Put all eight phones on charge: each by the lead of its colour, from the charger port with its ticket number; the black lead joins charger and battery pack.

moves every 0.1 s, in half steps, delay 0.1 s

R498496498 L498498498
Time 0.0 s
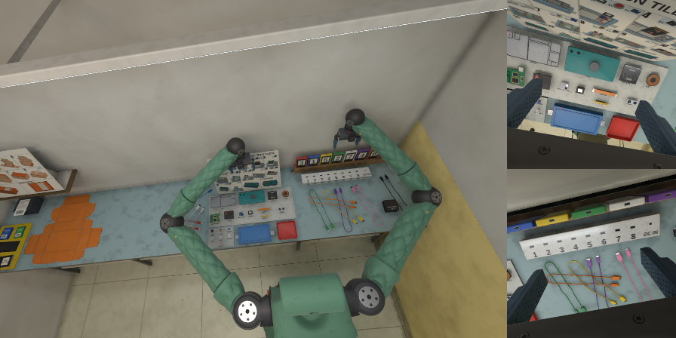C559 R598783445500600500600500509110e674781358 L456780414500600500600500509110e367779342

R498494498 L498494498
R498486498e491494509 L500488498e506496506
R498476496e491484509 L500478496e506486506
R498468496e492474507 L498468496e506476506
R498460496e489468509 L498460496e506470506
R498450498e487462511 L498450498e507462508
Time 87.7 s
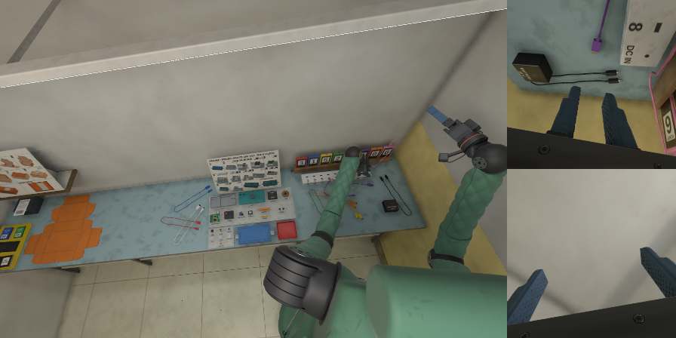C559 R643673394473513595426434489110e665778288 L635825419556582488520500598027e546796313

L498578498
L498554498
L498530498
L496514498
hold
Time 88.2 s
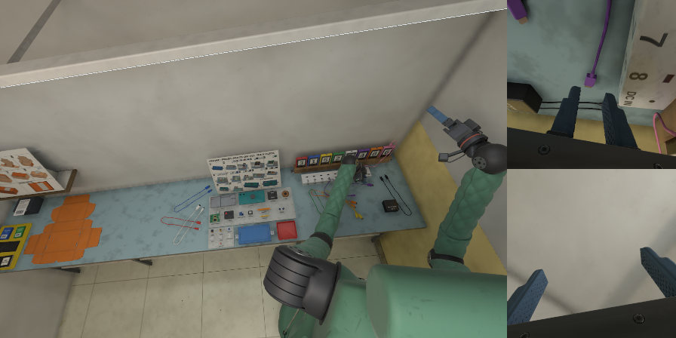C559 R643673394473513595426434489110e665778288 L635844419556582488520500598027e545797312

hold
hold
L510502497
L521508493
L533518490
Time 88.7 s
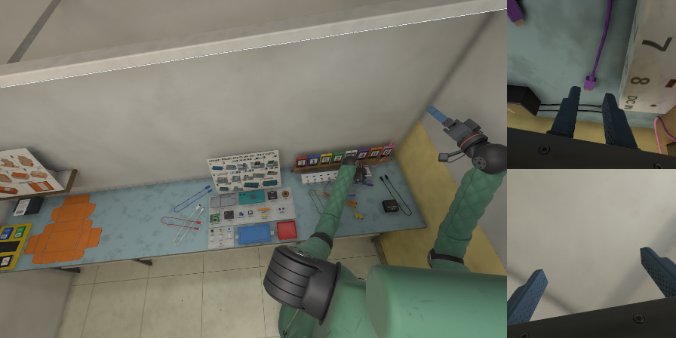C559 R642673394473513595426434489110e665778288 L637845419556582488520500598027e546797312

L539526489
L533530490
L521528493
L510522497
L504516498
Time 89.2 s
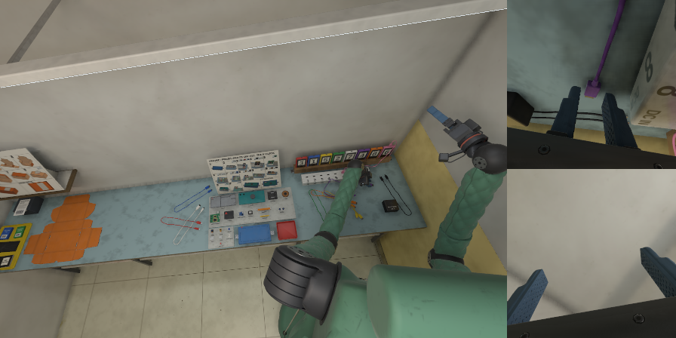C559 R643673394473513595426434489110e665778288 L645853417556582488520500598027e551795313

hold
L498500498
L498498498500500500473
hold
hold
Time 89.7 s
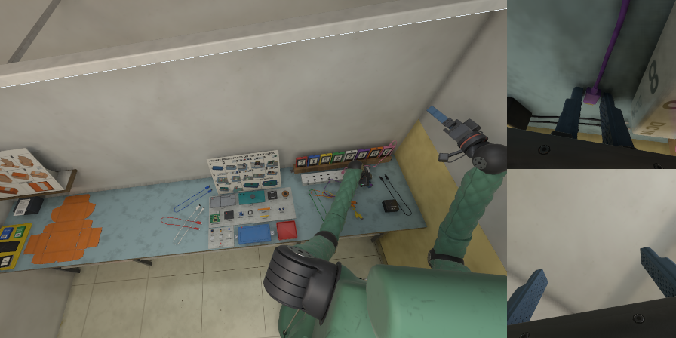C559 R643673394473513595426434489110e665778288 L645855417556582488520500598015e551794314

hold
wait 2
L496482498
L492466499502502500500
L480446500506506503500e486500514
L462430503513510510500
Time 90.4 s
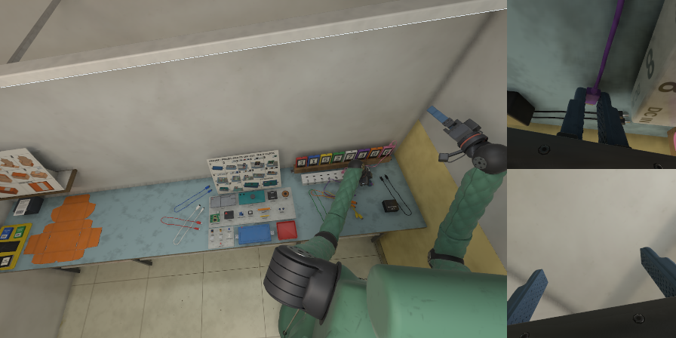C559 R643673394473513595426434489110e665778288 L644851417556582489521499598015e551795313

L438430505527522523500
L422440505541534535500
L412456505549540542500
L408464507554544546500
L408474507552544546500
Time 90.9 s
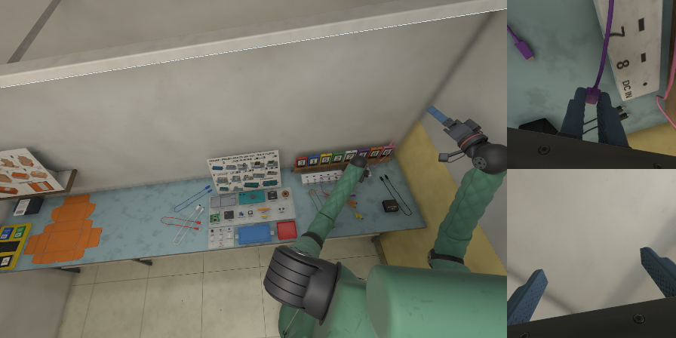C559 R642673394473513595426434489110e665778288 L626835418529595508550477584015e534799314

L406482505554542548500e387500532
L406486505554542548500e379496531
L404488505554544546500e374490527
L406490507554544546500e376484523
L408496507554542546500e376478521
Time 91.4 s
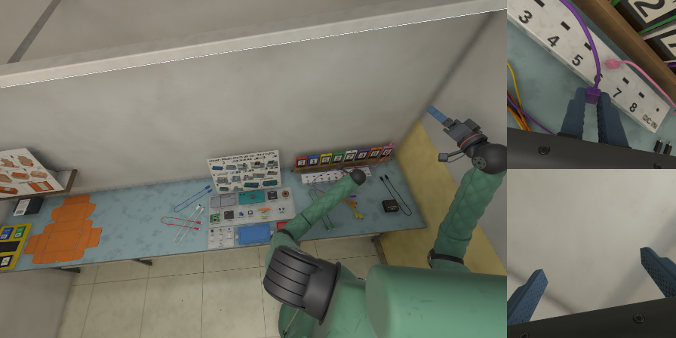C559 R642673394473513595426434489110e665778288 L601831420499586551588476541015e501800320

L416516508549540542500e387476518
L427534517545536539500e407474517
L457538543531524526500
L484532564516514512500
L499518559506506503500
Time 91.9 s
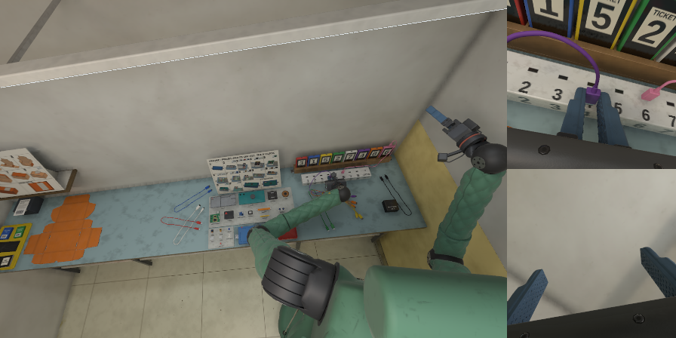C559 R642673394473513595426434489110e665778288 L583837425495560580600497508015e474794324

L500504536
L500496514
L498494502
hold
hold
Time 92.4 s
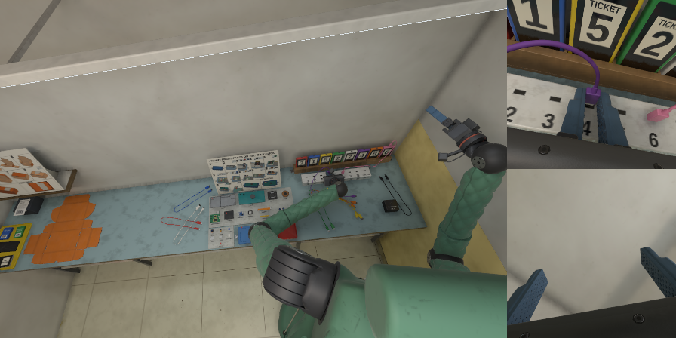C559 R642673394473513595426434489110e665778288 L583840435496558581600499506015e476793327

hold
hold
L504498498
L506496497
L504496498
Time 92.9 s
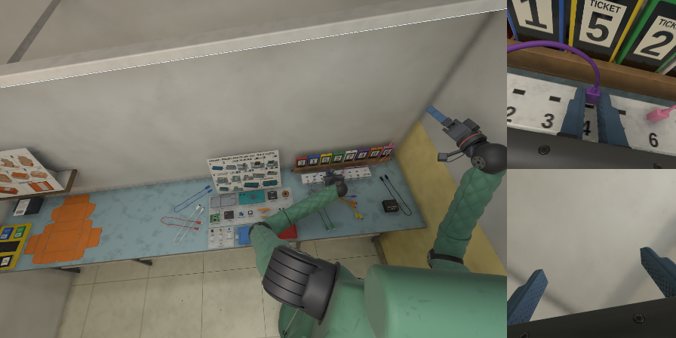C559 R642673394473514595426434489110e665778288 L583840435496558581600499506015e476793327

hold
hold
L502498496498500502500
L502500496498500504500
L502502498
L502502498
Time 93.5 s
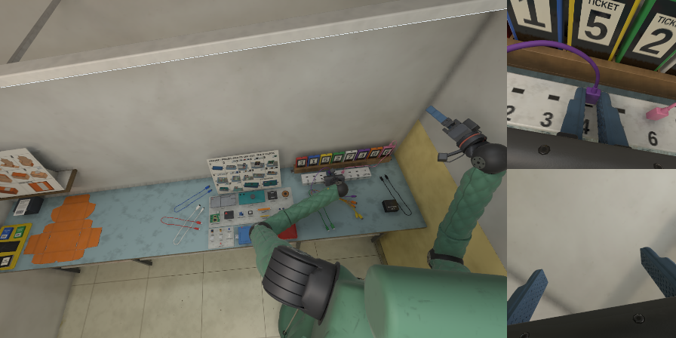C559 R642673394473514595426434489110e665778288 L583840435496559581600500506015e477793328

L500504498
L500508498e513498509
L500512498e513498509
L500512498
L500516500
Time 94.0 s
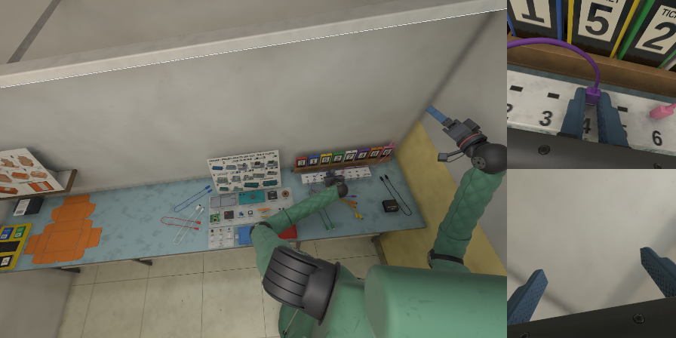C559 R642673394473513595426434489110e665778288 L583842435495558581600501506015e477793328

L500518500
L500512500
hold
L500502498496500500500
L500496498
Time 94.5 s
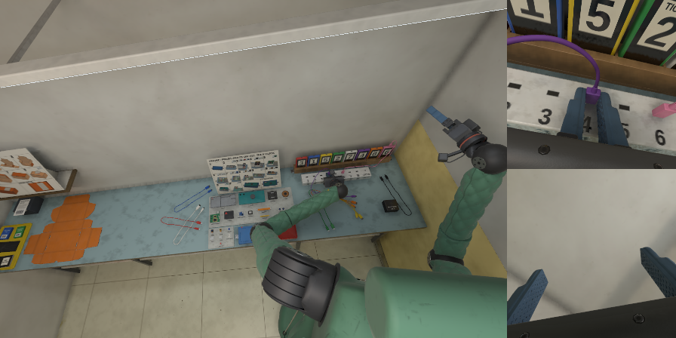C559 R642673394473513595426434489110e665778288 L583844435495558582600500506015e478793327

L500494496
hold
hold
hold
hold
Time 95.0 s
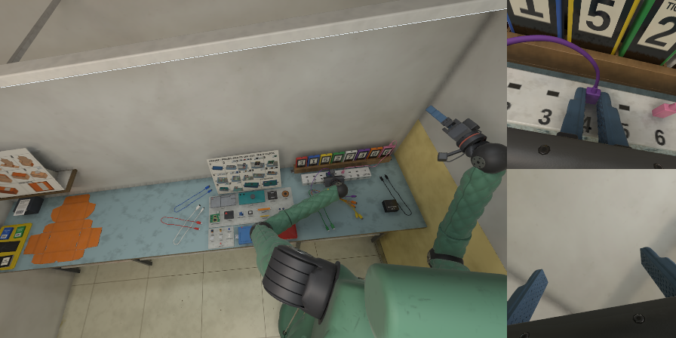C559 R642673395473514595426434489110e665778288 L583844435495559581600501506015e477793327

L500494496500498500514
L500494496500498500513
hold
hold
hold
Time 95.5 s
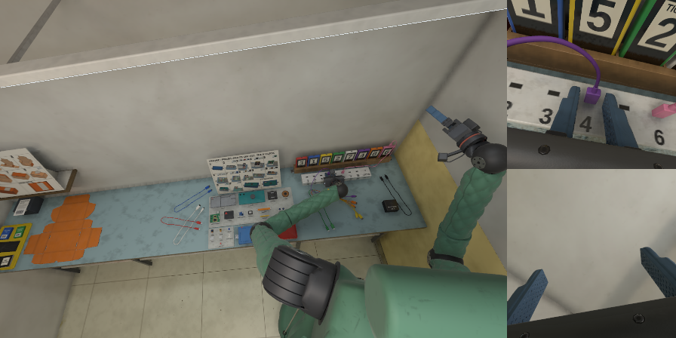C559 R642673394473513595426434489110e665778288 L583843434495559581600500506028e477793327

L502498500
hold
hold
hold
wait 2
L500496496
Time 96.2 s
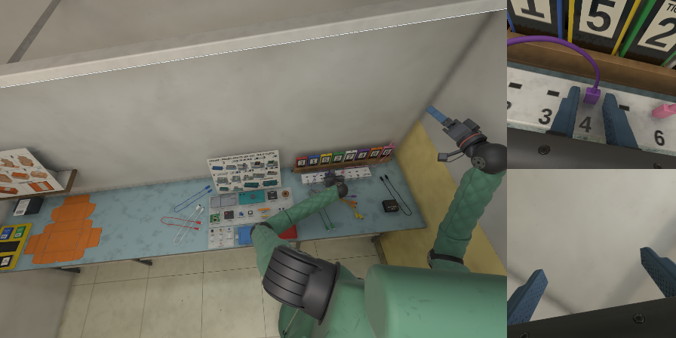C559 R642673394473513595426434489110e665778288 L583844435495559580600500506028e478793327

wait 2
L500496498
hold
L500496496
L503490488
L505482475
L513474456495496495500
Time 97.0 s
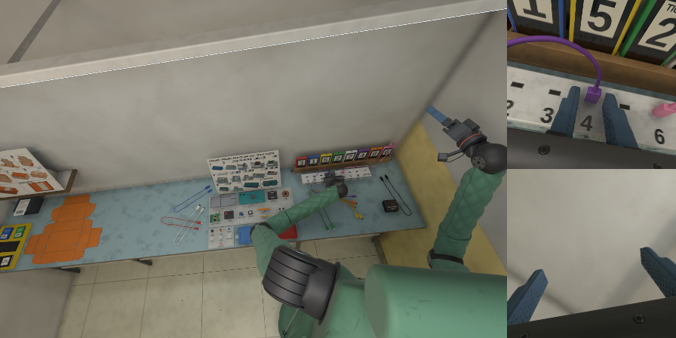C559 R642673394473514595426434489110e665778288 L583843434495559580600500506028e477793327

L521470441486490486503e516512484
L527472442472476471500e534520478
L527480454459466459496e553524471
L529488458452460451500e562528466
L528490462450460452494e564526464
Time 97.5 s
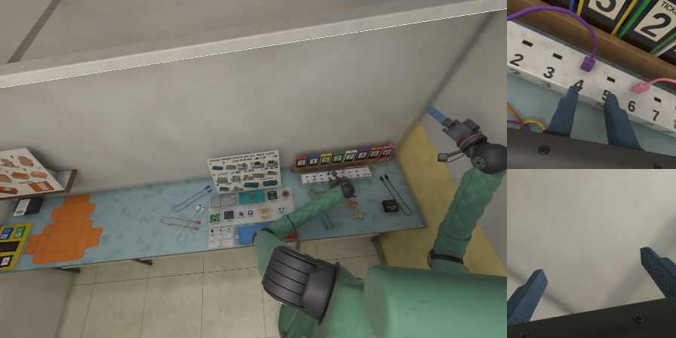C559 R642673394473513595426434489110e665778288 L589837421497575566596483524031e482798320

L528490464450460450500e568524464
L528490464450458450500e570522459
L530494462450458450500e571520457
L530494464452460449500
L530498464450458450500
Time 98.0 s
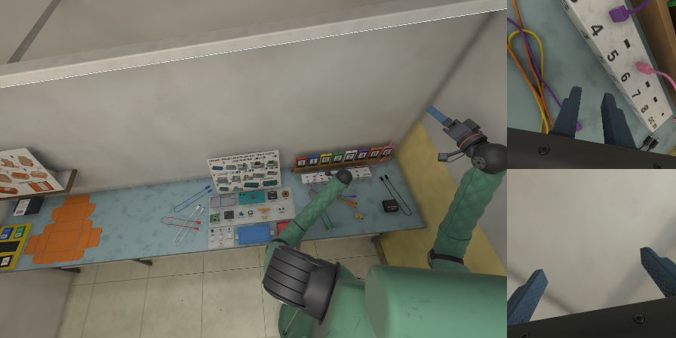C559 R642673394473513595426434489110e665778288 L597835412520594528564466569025e497804307

L530500466450460450503
L530506466452460449500
L528512468452460451497
L525520471459466459500
L519528476470474469500
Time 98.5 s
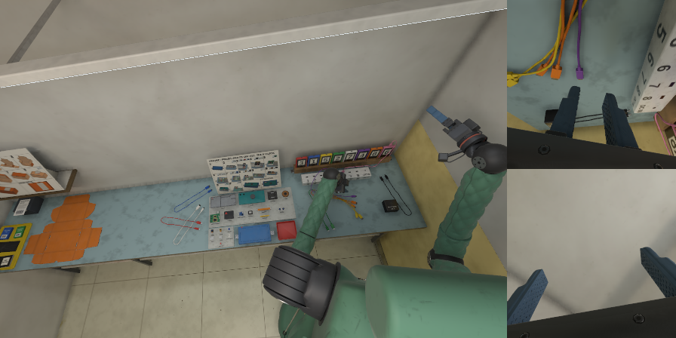C559 R642673394473513595426434489110e665778288 L604837404554584502523483596028e516809290

L512530484481484480500
L505524493
L502512496500498498500
hold
L498498498500500500500
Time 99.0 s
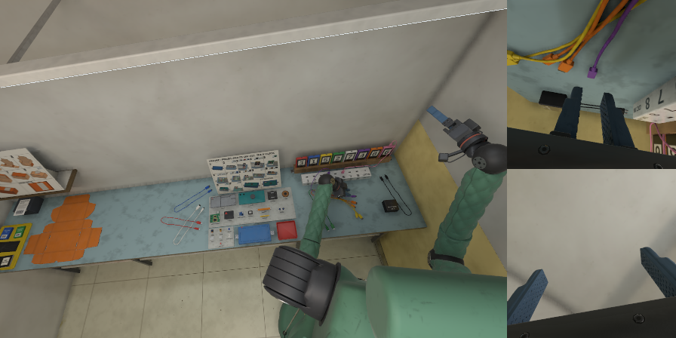C559 R642673394473513595426434489110e665778288 L608844399571571497504500600023e523809283

hold
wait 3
L498498500
hold
hold
hold
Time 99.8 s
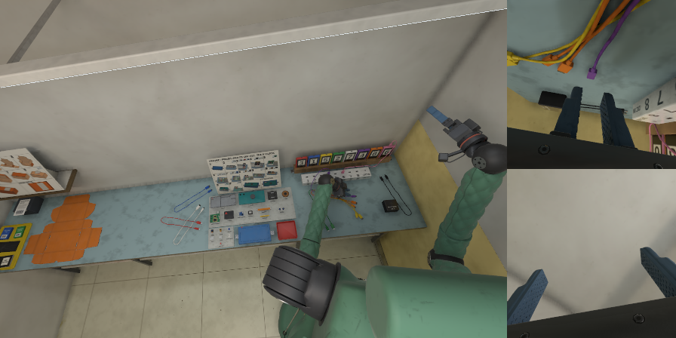C559 R642673394473513595426434489110e665778288 L608844400571571497504500600023e523809283

L510502497
L522508495
L534520496e516496516
L540528495
L534532496
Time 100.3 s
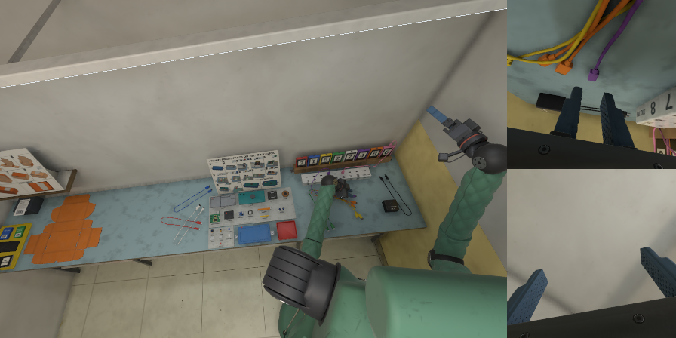C559 R642673394473513595426434489110e665778288 L612847399571571497504500600023e525809284

L522530497
L510524497
L504516498
hold
hold
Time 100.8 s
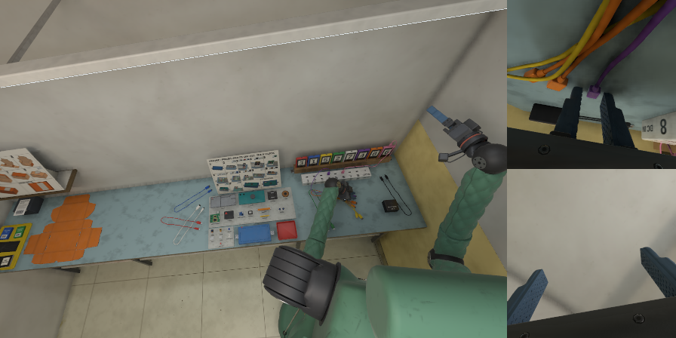C559 R642673394473513595426434489110e665778288 L618855399571571497504500600023e528808284

L498498498500500500477
hold
hold
hold
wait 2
L500486500
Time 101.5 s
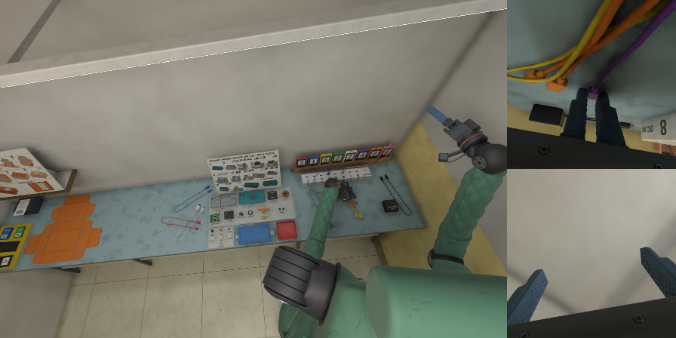C559 R642673394473513595426434489110e665778288 L618855399570571497504500600011e528808284

L500470500
L502446504502502502500
L505428507507508507500
L508416515520518520500
L513414525532530532500
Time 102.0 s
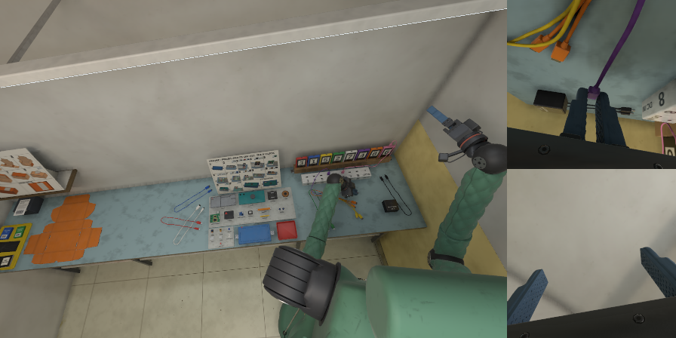C559 R642673394473513595426434489110e665778288 L619845400569573497507498600011e528808286

L518418534539538540500
L521426540542542545500
L524432547546544547500
L525440553546544547500e495456624
L527446561546544547500e501448625
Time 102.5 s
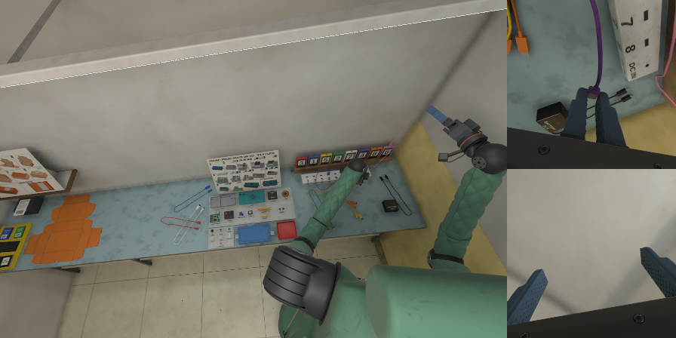C559 R642673394473513595426434489110e665778288 L624825410538592509545473585011e524803310

L528452563546542545500
L530454567546544547500
L528458567546544547500
L527460571546544545500
L523464574546542545500e512438585
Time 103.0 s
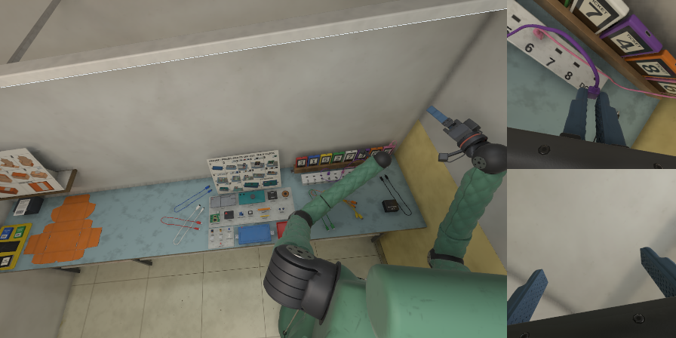C559 R642673394473513595426434489110e665778288 L633812430503589545589477539011e524789338

L518470584541538541500e513436579
L513478591534534534500e516442567
L506498586521522522500e522456546
L498518571511510509500e525470527
L495526545
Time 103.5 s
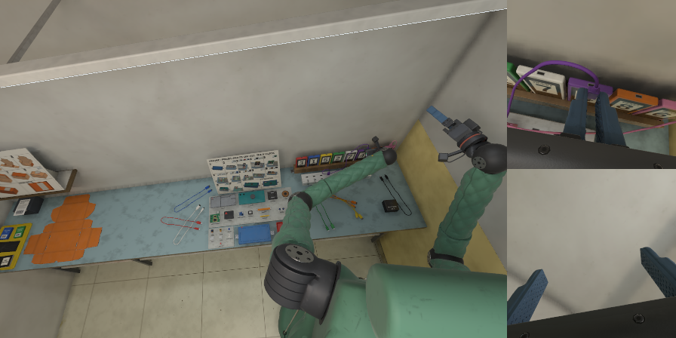C559 R642673394473513595426434489110e665778288 L637808453494571570600500508011e526775357

L496524519
L498512502
L500502498
hold
hold
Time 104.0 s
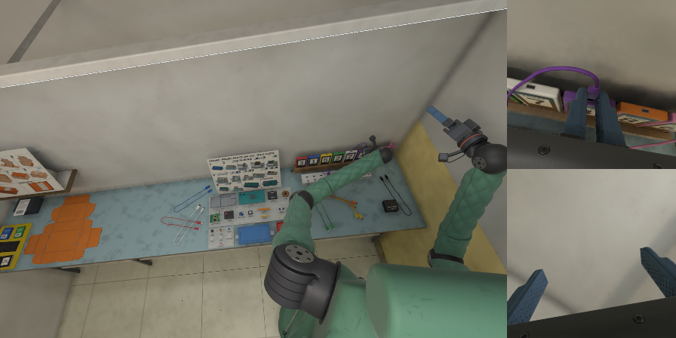C559 R642673394473513595426434489110e665778288 L636813458495570571600500507011e527773357

L502498496498502500500
L502500496
L500502496500502500500
L500502498
L500504498
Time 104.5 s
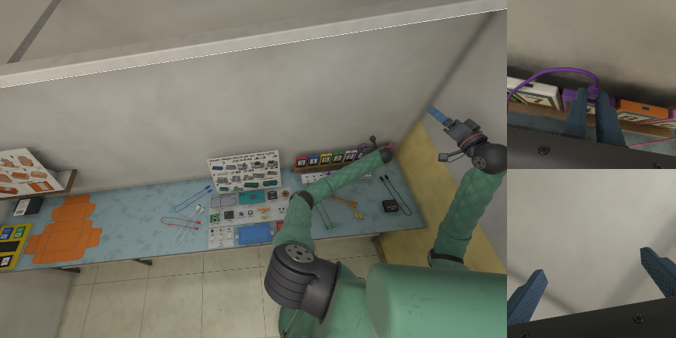C559 R642673394473513595426434489110e665778288 L637814457496571570600500506011e527773357

L498508498
L498510498
L498512498
L498514498
L498518500
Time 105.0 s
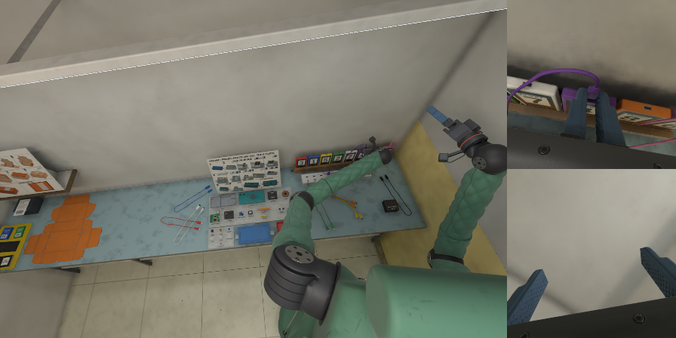C559 R642673394473513595426434489110e665778288 L637815457496570571600500506011e528774357

hold
hold
L500504496
L499498494
L500496496
L500496498498500500500
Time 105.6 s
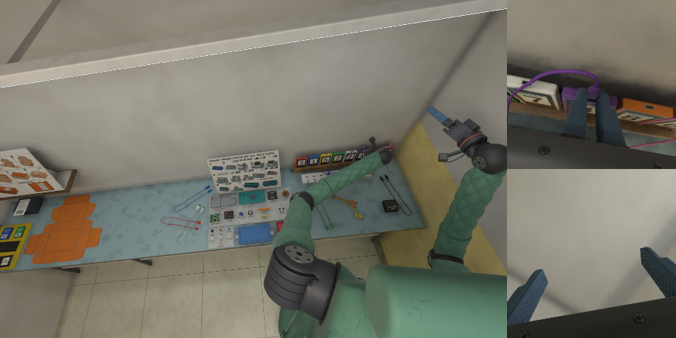C559 R642673394473514595426434489110e665778288 L637816457496571571600500506011e528774357

L498496496
hold
hold
L500496498500500500514
L500496498500500500513
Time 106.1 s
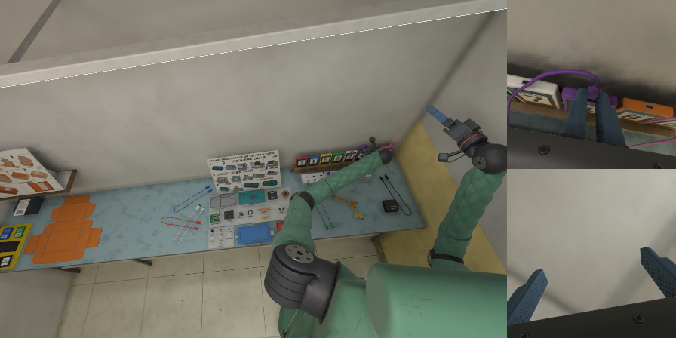C559 R642673394473513595426434489110e665778288 L637816457496571570600500506011e528774357

hold
hold
hold
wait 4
L499488488
L499480476
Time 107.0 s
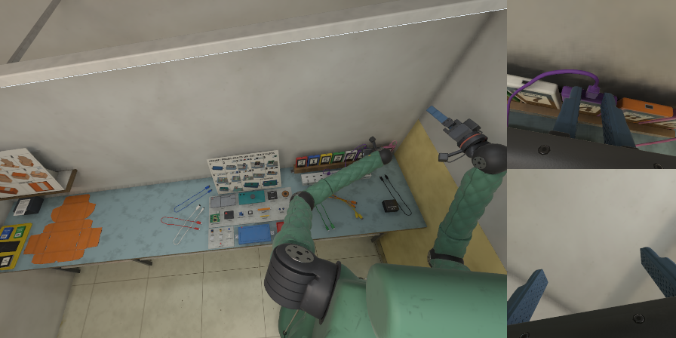C559 R642673394473513595426434489110e665778288 L637815457496571570600500506024e528774357

L502474451500502500500e496504497
L500474430498508504503
L486484415493526511500
L467498411488546518495e422508501
L445512426483562524500e397494516
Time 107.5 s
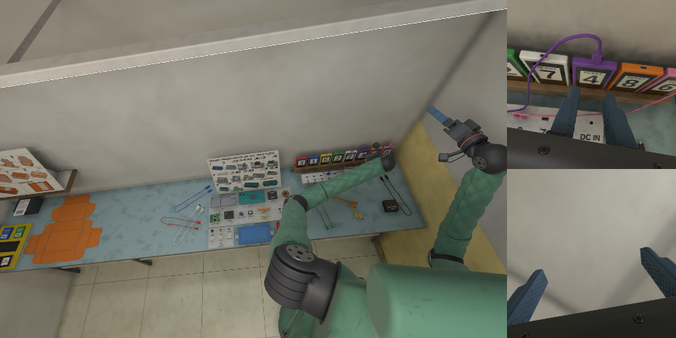C559 R643673394473513595426434489110e665778288 L635811440501573568600505492027e520777354

L429516444481570528493e388478527
L422520455479572529500e391464533
L418522457478574531500e396454537
L419520459477574529500e408448535
L419520463479574529497e417444534
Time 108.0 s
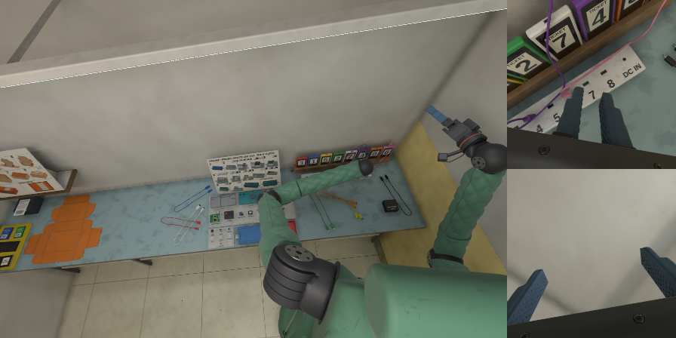C559 R642673394473513595426434489110e665778288 L619815427517585549575521437020e489771361

L417518466479574529500
L417524464478574531500
L419526465478574531500
L422532467479574529500
L428540470479570527500
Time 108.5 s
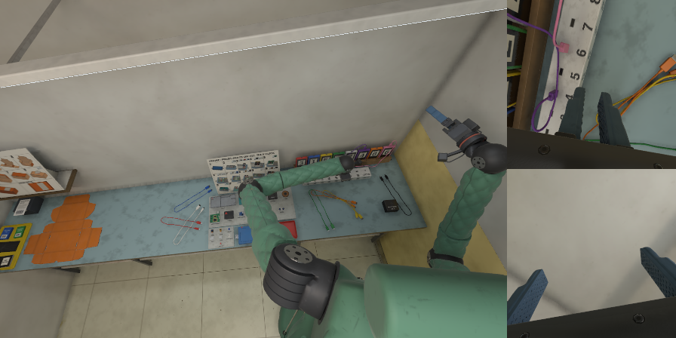C559 R642673394473513595426434489110e665778288 L594823416514598516504516401017e468757368

L432548472481562526503
L445558476486548520500
L457562481492532513500
L476550487495516507496
L491530495
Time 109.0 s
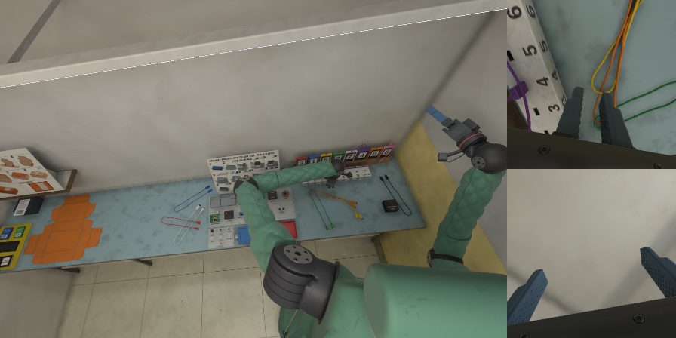C559 R642673394473514595426434489110e665778288 L580838411500600500459500409020e463752369

L498514498
L500502498
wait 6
L503496496
hold
hold
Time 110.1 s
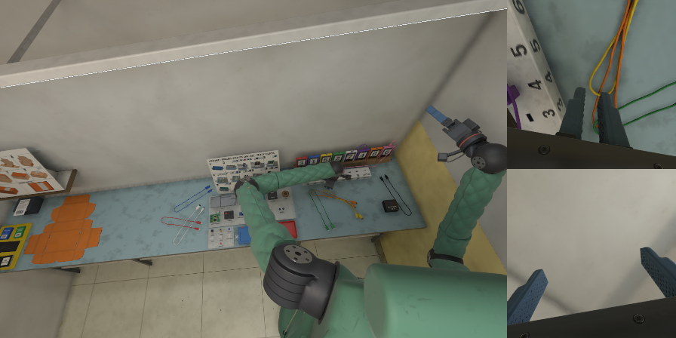C559 R642673394473514595426434489110e665778288 L579842410500600500459500409016e464753369

hold
L500508498500500500503
L498520498500498500500
L498536498500496500500
L498548500502494500495
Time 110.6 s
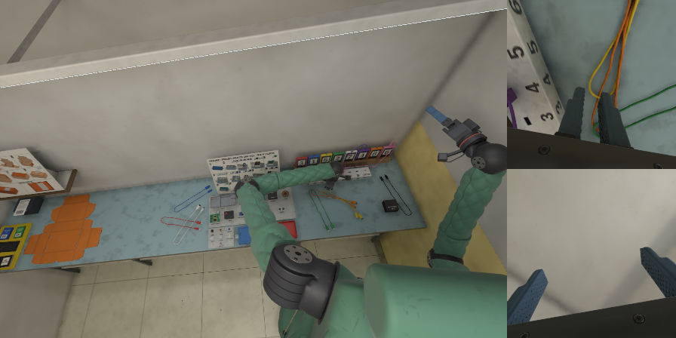C559 R642673394473514595426434489110e665778288 L579844410500600500459500409019e465754368

L500550498
L500538498
L500526498
L500514498
L502506498
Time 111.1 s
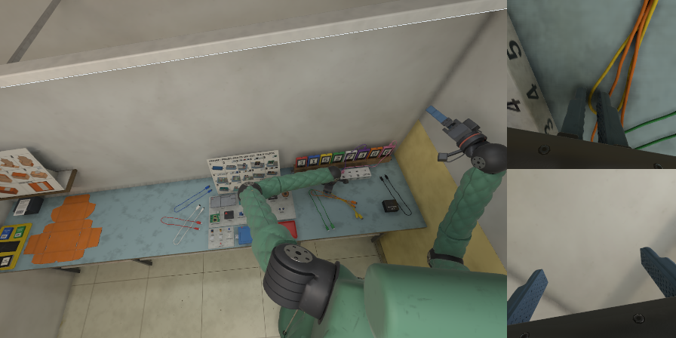C559 R642673394473514595426434489110e665778288 L579856411500600500462500408014e467759366

hold
L500498496
L500498496500500500496
hold
L500498498500500500496
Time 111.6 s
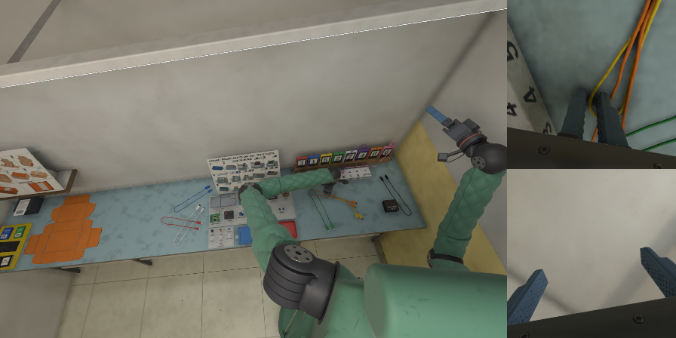C559 R642673394473514595426434489110e665778288 L579857411500600500462500408013e468759365

L500498498500500500497
hold
L502498498500500500497
hold
hold
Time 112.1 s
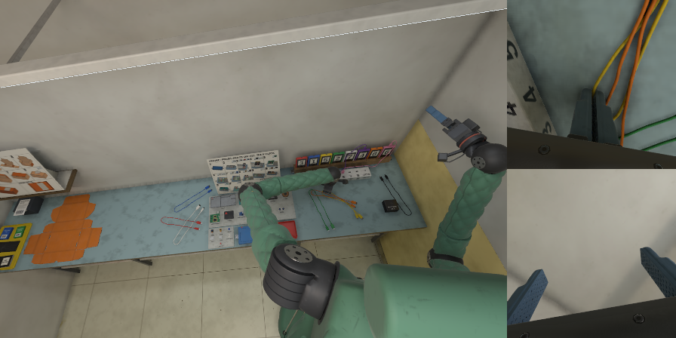C559 R642673394473514595426434489110e665778288 L579857411500600500462500408003e468759365

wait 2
L502494498500500500505
L502490496
L503482494e509494509
L503472490
L506458485
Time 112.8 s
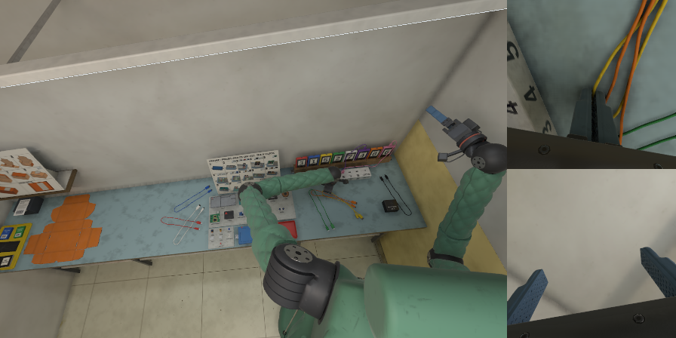C559 R642673394473514595426434489110e665778288 L579855410500600500462500408003e467759366

L512448482
L519436478
L529426472
L535416470
L541410469
